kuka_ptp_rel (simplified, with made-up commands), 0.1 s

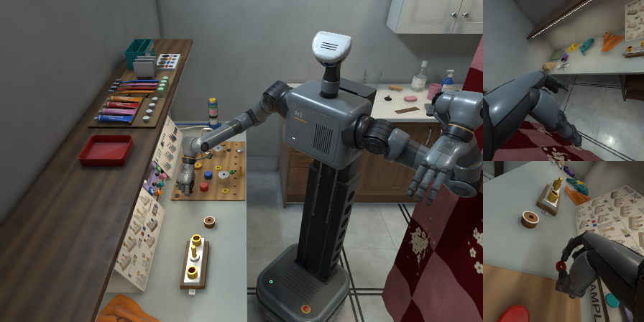R joints -25 42 11 113 62 -57 -31, 403 -432 65, 0 0 -100, 90 44 0, 8, tips 17 29 108, 25 62 109, 6 44 65, -13 42 58. L joints -24 68 89 135 107 -114 23, 266 441 545, 0 0 -100, -100 0 0, 96, tips 17 13 122, 29 -106 123, 6 -107 125, -18 -107 121. Torso joints 775. Base. Camera 1124 593 1158, -58 -56 -60, -69 72 0

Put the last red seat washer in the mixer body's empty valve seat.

R: PTP_REL {A1 2.08, A2 -2.14, A3 -2.34, A4 1.45, A5 -5.97, A6 -1.26, A7 5.42}
R: GRIP(0.0)
L: PTP_REL {A1 0.01, A2 0.12, A3 0.03, A4 -0.07, A5 0.05, A6 -0.02, A7 0.05}
